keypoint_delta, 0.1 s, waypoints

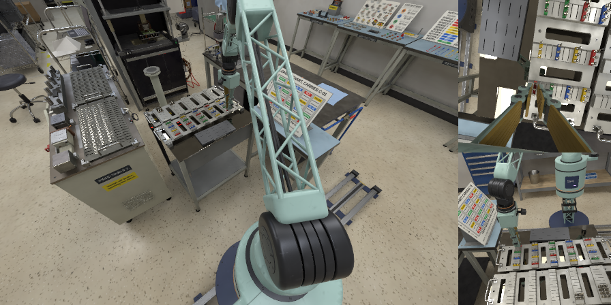R -2 725 1025, 0 100 0, -62 0 78, 13. Camera 795, 0 77 64, 100 0 0

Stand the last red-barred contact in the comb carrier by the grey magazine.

R500470500497500503503500497
